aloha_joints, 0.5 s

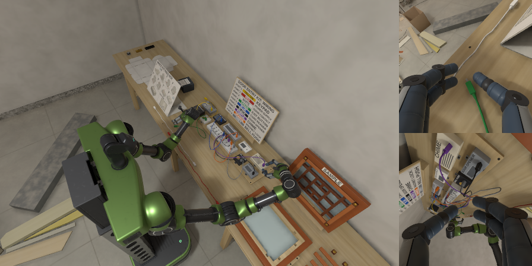R joints 18 53 67 70 -87 157, 742 -227 217, -2 70 -72, -78 -46 -42, 22, tips 0 -20 145, 12 19 147, -12 19 147. L joints 16 29 92 -45 -99 161, 510 509 73, -61 47 -64, 76 58 -30, 22, tips 0 20 145, 12 -20 147, -12 -19 147. Torso joints 488. Base. Camera 69 -554 1360, 33 52 -79, 85 -53 0
[0.272, 0.499, 1.599, -0.783, -1.722, 2.813, 0.18, 0.000, 0.020, 0.145, 0.012, -0.020, 0.147, -0.012, -0.019, 0.147, 0.309, 0.924, 1.161, 1.218, -1.525, 2.736, 0.17, 0.000, -0.020, 0.145, 0.012, 0.019, 0.147, -0.012, 0.019, 0.147, 0.488, 0.000, 0.000, 0.000]

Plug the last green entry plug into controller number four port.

[0.262, 0.468, 1.537, -0.766, -1.649, 2.879, 0.18, 0.000, 0.019, 0.145, 0.012, -0.020, 0.147, -0.012, -0.020, 0.147, 0.309, 0.924, 1.161, 1.218, -1.525, 2.736, 0.17, 0.000, -0.020, 0.146, 0.012, 0.018, 0.147, -0.012, 0.019, 0.146, 0.488, 0.000, 0.000, 0.000]
